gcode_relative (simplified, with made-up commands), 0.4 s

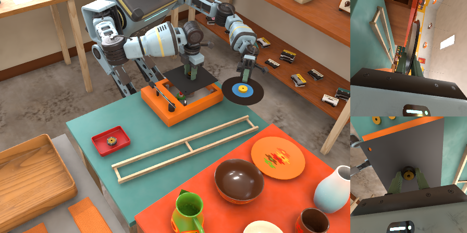R 562 -193 134, 0 1 -100, 97 -25 0, 35. L 765 -73 132, 43 -90 -1, 1 0 100, 13. Camera 1231 -1097 1030, -44 54 -72, 75 66 3

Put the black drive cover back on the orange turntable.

T1 G91 G1 X-0.1 Y0.2 Z-8.1 A0.0 B0.0 C-0.5 S0.0
T2 G91 G1 X0.0 Y-0.1 Z0.0 A0.0 B0.0 C0.0 S0.0
